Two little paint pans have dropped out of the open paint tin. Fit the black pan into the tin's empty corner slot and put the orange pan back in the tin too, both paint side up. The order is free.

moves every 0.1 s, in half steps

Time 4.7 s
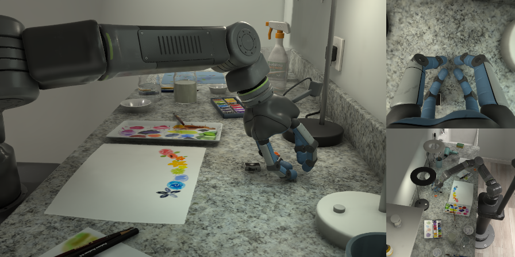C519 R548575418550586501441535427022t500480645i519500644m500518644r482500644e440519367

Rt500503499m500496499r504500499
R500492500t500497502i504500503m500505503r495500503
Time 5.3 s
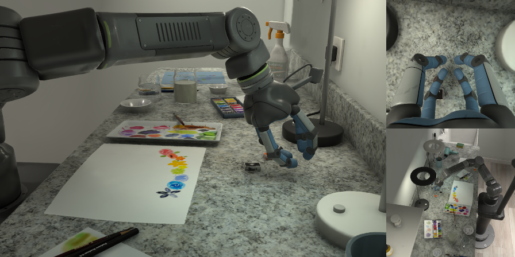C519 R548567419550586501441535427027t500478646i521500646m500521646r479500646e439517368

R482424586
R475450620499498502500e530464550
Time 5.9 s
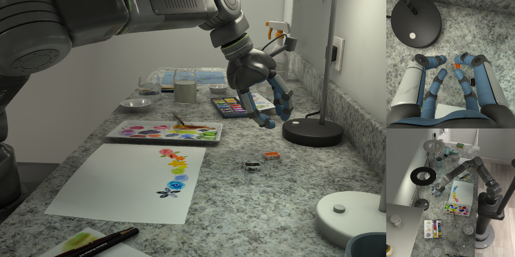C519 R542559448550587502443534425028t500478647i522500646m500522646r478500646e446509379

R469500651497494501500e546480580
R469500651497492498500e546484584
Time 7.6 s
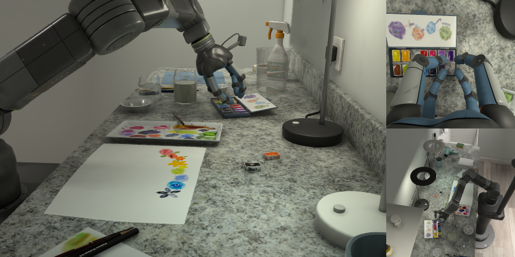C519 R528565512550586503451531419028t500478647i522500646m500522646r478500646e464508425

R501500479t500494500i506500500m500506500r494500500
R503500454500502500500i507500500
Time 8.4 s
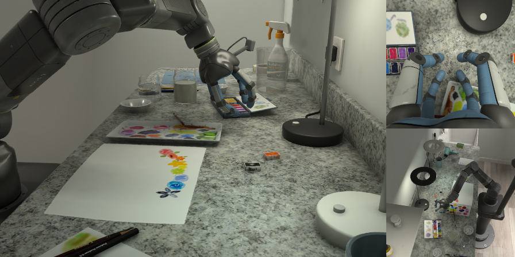C519 R529564484550586502448532421040t500472647i528500646m500528646r472500646e457505403

R504498346504508500500
R504500346503508502500
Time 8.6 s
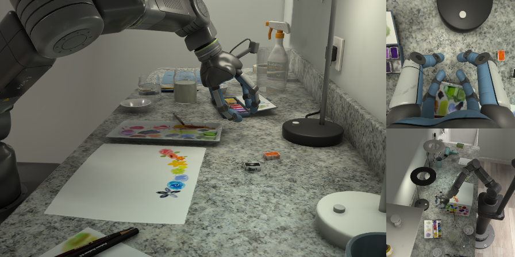C519 R530564472551586502446533422040t500472647i528500646m500528646r472500646e453505394

R506500347503508502500
R506500347502508501500
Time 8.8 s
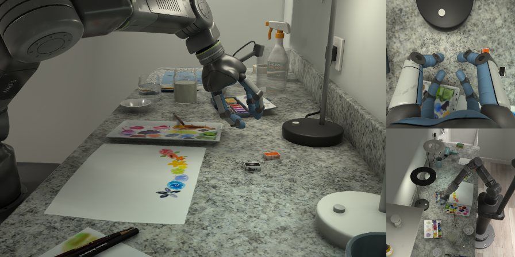C519 R530564460550587502445534424040t500472647i528500646m500528646r472500646e448505386

R506498347503508499500e431518408
R505498348503508499500e431524415
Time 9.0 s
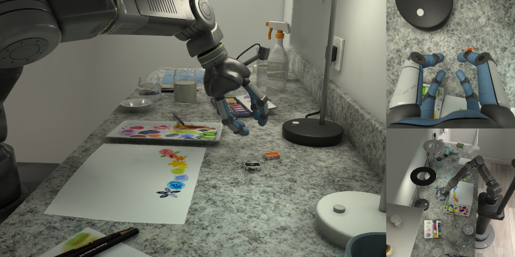C519 R531564449550586502443534425040t500472647i528500646m500528646r472500646e443506379

R506498358
R506500373502506501500
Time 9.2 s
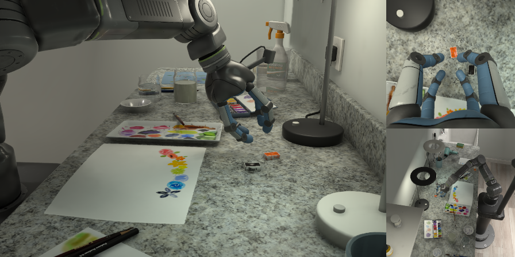C519 R531564438550586501442535426040t500472647i528500646m500528646r472500646e438508372

R504500398502506501500
R503500421
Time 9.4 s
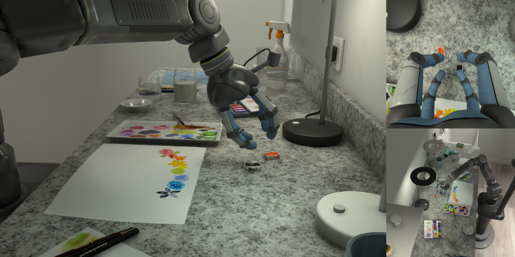C519 R532564430550587501441535427040t500472647i528500646m500528646r472500646e434509368

R501500451
hold
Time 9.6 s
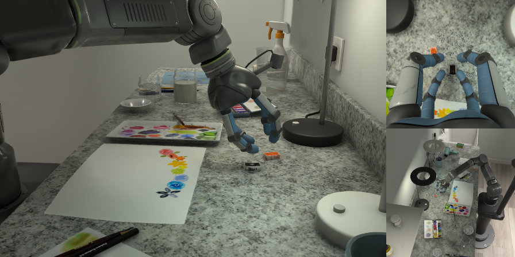C519 R532564426550587501440535428040t500472647i528500646m500528646r472500646e431510366

hold
hold
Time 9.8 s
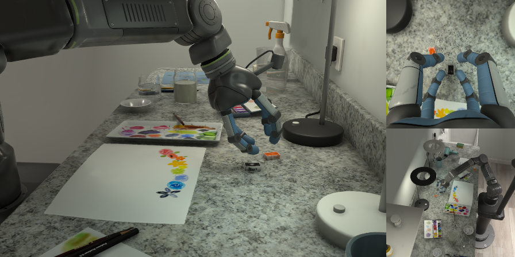C519 R532564425550587501440535428040t500472647i528500646m500528646r472500646e431510366

hold
R500512500
R500526500
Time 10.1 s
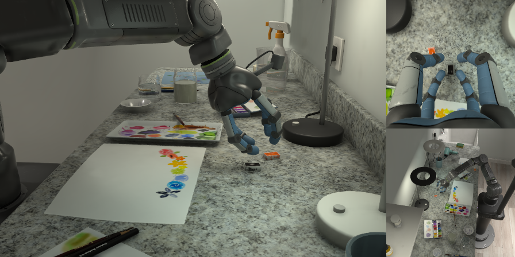C519 R532564425550587501440535428040t500472647i528500646m500528646r472500646e431510366

R500540500
R500546500
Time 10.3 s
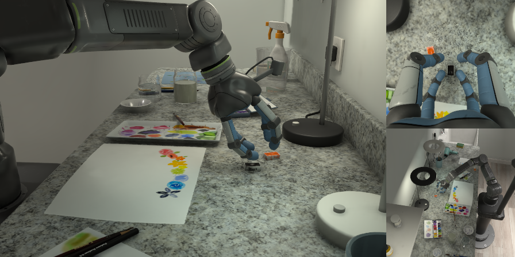C519 R532568425550587501440535428040t500472647i528500646m500528646r472500646e431511366

R500546500
R500540500e507516493
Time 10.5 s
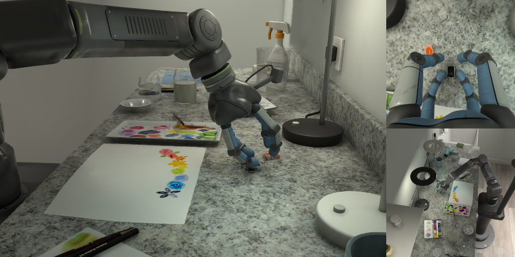C519 R532571425550587501440535428040t500472647i528500646m500528646r472500646e431512365

R500532500
R500522500
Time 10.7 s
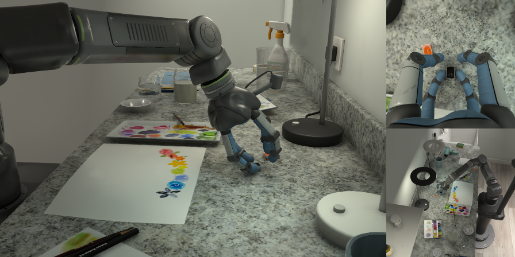C519 R532573425550587501440535428040t500472647i528500646m500528646r472500646e432513365

hold
hold
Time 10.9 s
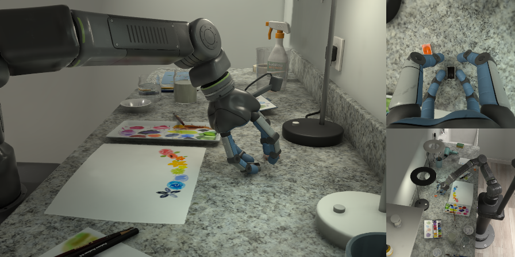C519 R532574426550587501440535428039t500472647i528500646m501527646r473500646e432513365

hold
Rt500505500i496500501m499497501r503500501
hold
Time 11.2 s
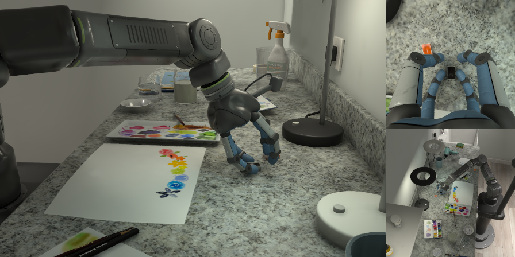C519 R532574425550587501440535428037t500473647i528500646m501526646r474499646e432513365

Rt500505500i495500500m499497501r503501501
Rt500503499i496500498m499498499r502501499
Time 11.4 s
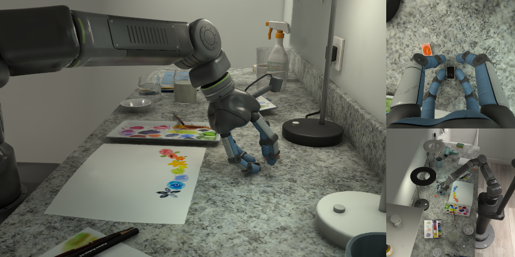C519 R532574425550587501440535428031t500477647i525500647m501524646r477499646e432514365

Rt500506497i492500496m499493497r507501497
Rt500501500i499500500m499499500r501501500
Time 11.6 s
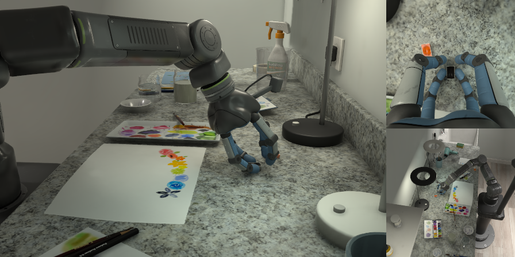C519 R532575425550587501440535428027t500479646i522500645m501522645r478499645e432514365

R500494500t500499501m499500501r500501501
R500480500m498501502r499502502
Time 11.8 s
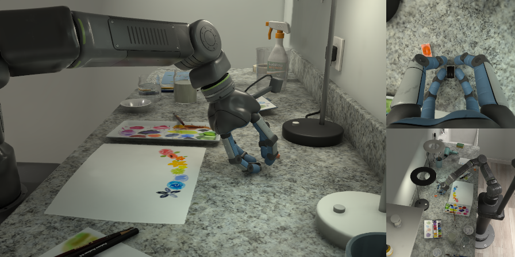C519 R532575425550587501440535428027t500479646i521500646m501522646r478499646e432514365

R501468498
R501456498t500499500
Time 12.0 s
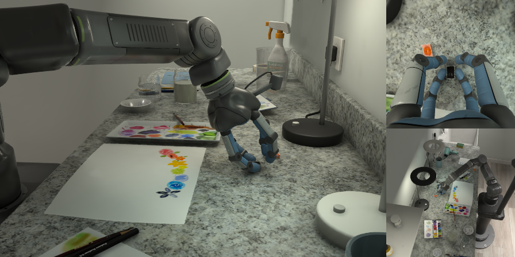C519 R532573425550587501440535428029t500478646i522500646m500524647r477500647e432513365

R500458500
R500468500m499498499
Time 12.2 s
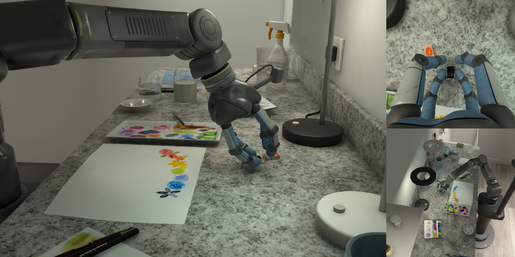C519 R532569425550587501440535428030t500478646i522500646m500524648r476500648e431512365

Rr502501499
hold
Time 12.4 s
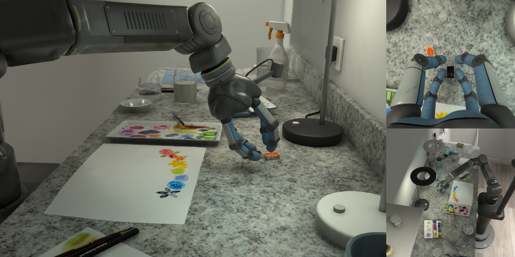C519 R532567425550587501440535428029t500478646i522500646m500523647r477500648e431511365

Rm499498499
Rr502501499
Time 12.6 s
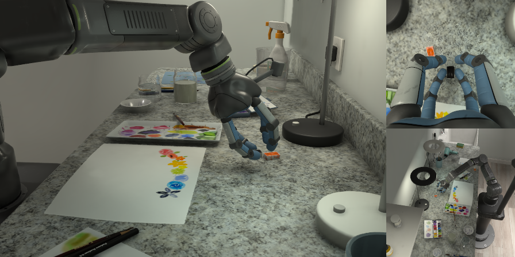C519 R532567425550587501440535428029t500478646i522500646m500523647r477500647e431511365

Rm499498499
R500498500m499498499
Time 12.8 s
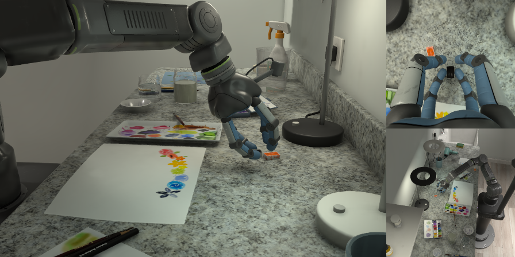C519 R532567425550587501440535428029t500478646i522500646m500523647r477500647e431511365

R501484503r502501499
R500468512
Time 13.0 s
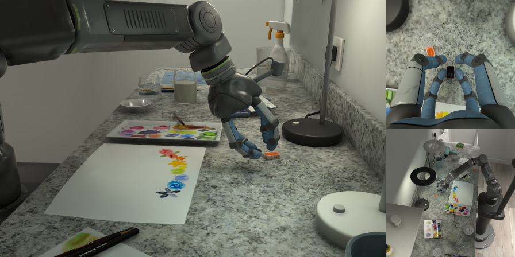C519 R532567425550587501440535428029t500478646i522500646m500523647r477500647e431511365

R498454539
R497452572r502501499
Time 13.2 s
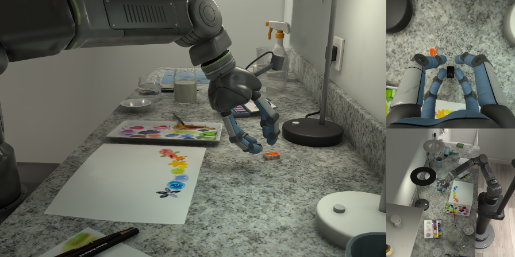C519 R532564427550587501440535428029t500478646i522500646m500523647r477500647e431510366

R495464607500498500500e545472553
R496478628498496499500m498498499e558474566
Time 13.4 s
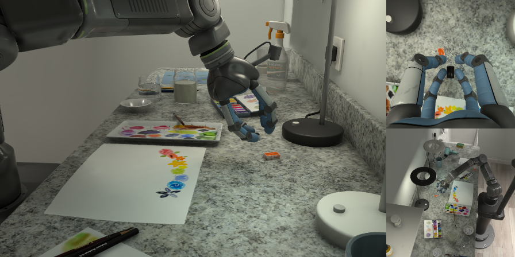C519 R532560434550587501440535428029t500478646i522500646m500523647r478500647e434507370

R494490642e564478575
R493496648498494499500r502502499
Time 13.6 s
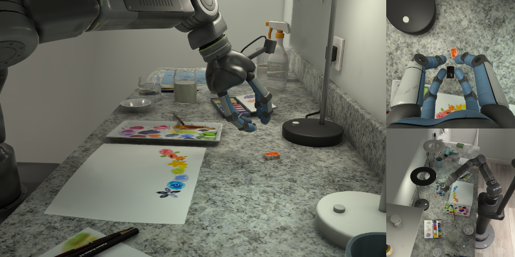C519 R531559444550587501441535427029t500478646i522500646m500522647r477500647e439506375

R494498649497494501500
R494500649496492500500
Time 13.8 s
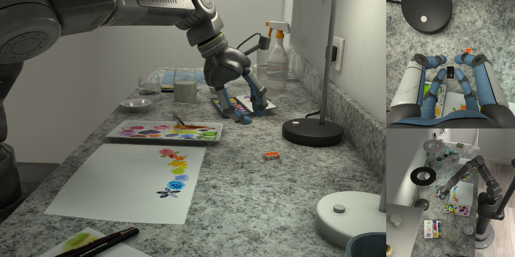C519 R531559455550587501442535426029t500478646i522500646m500523647r478500646e444504382

R493500650496490500500m499497499
R493500650496490500500e560496603
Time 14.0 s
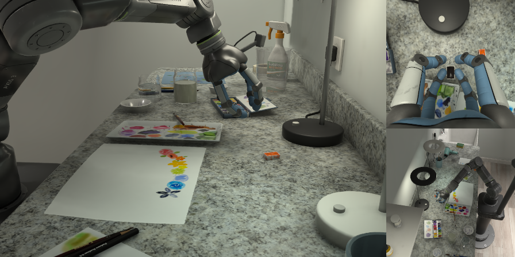C519 R530559466550587501444533424029t500478646i522500646m500523647r478500646e448503389

R493500650496490500500r503502499e558502606
R493500650m498497499e555508610
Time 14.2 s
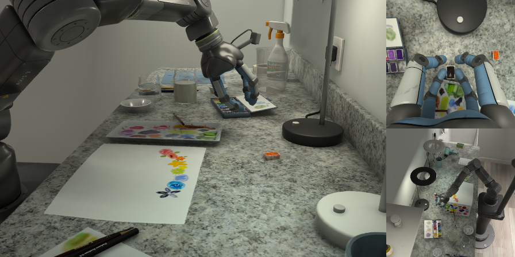C519 R530559478550587501446532423029t500478646i522500646m500522646r478500646e453503397

R493504650498492499500
R492508645498492499500
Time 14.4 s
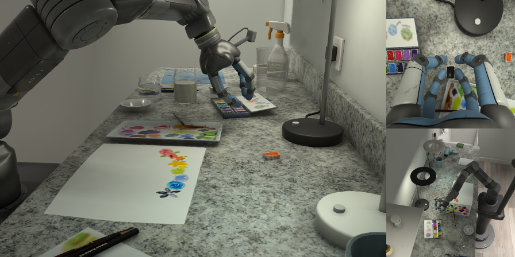C519 R529559489550587502447532421029t500478646i522500646m500522646r478500646e457503406

R494518632498492499500
R494526613498494499500
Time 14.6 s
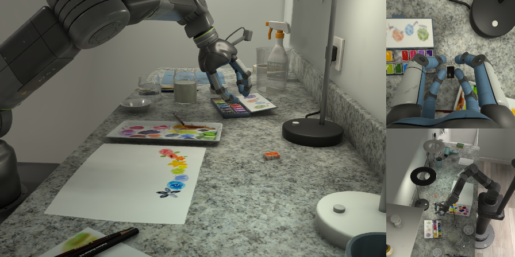C519 R529560500550587502449532420029t500478646i522500646m500522646r478500646e460504415

R496530590498496499500
R497528567498496499500
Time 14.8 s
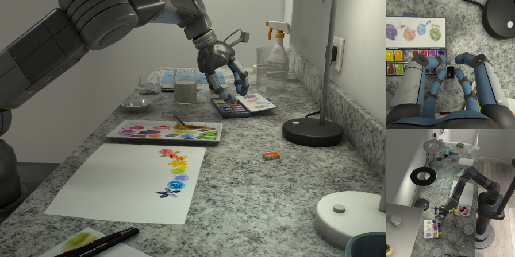C519 R528562507550587502450531419029t500478646i522500646m500522646r478500646e462506421

R497520541
hold
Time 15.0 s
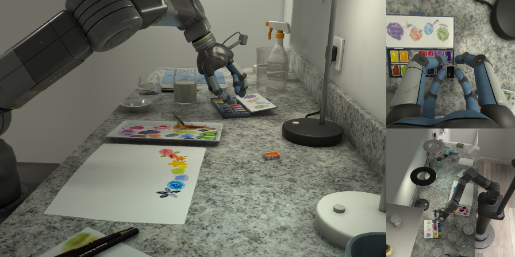C519 R528564512550586502451531419029t500478646i522500646m500522646r478500646e463507425

hold
hold
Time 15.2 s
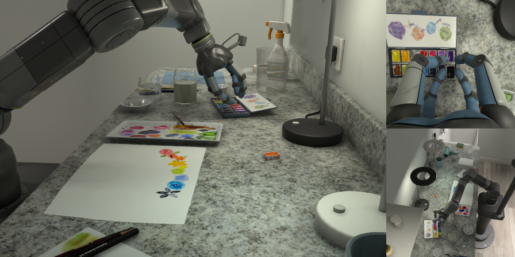C519 R528565513550586503451531418029t500478646i522500646m500522646r478500646e463507426

hold
hold
R501506498504502500500
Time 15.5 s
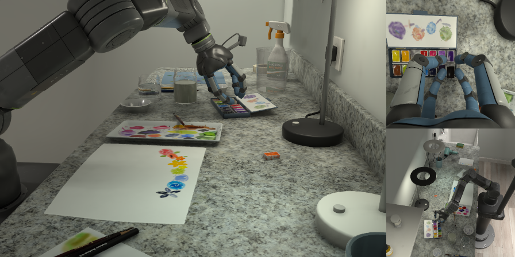C519 R528565513550586503451531418029t500478646i522500646m500522646r478500646e463507426

R500512496507502500500m497498499
R500520496509502501500
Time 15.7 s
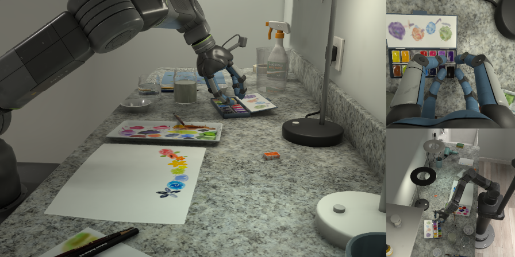C519 R528566512550586504451533419029t500478646i522500646m500522647r478500646e463508425

R500524496
R498524499506500502500
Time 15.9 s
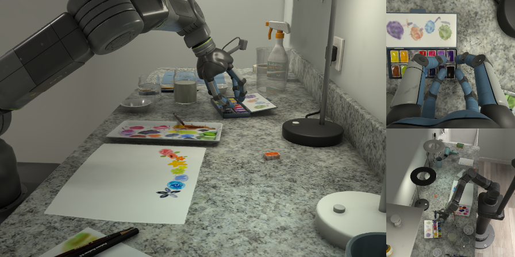C519 R528567512550586506450534420029t500478646i522500646m500523647r478500646e463508424

R501522498r503503499
R500518500
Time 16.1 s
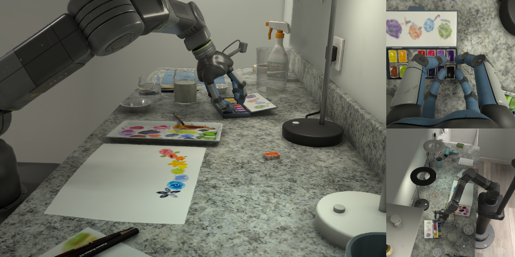C519 R528569512550586506450535420029t500478646i522500646m500523647r478500646e464509423

R500514500r503503499e507510497
R500510500m498497499r503502499
